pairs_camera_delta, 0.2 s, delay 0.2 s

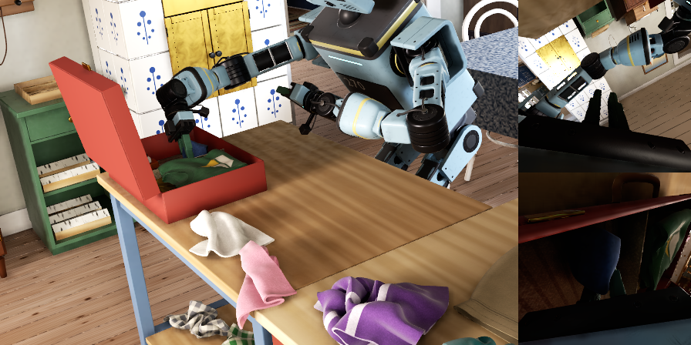R -204 -45 2163, 27 91 -31, 43 -40 -81, 13. L 70 -239 2212, -63 -29 72, -64 -34 -69, 13. Base. Camera 791, -11 -92 -38

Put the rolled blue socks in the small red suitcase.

R: position x=+1 y=-1 z=-2 rotation rx=+0.0 ry=-0.1 rz=+0.0 grip=+15 | L: position x=+0 y=+0 z=+0 | base forward=+0 left=+0 turn_left=+0.0
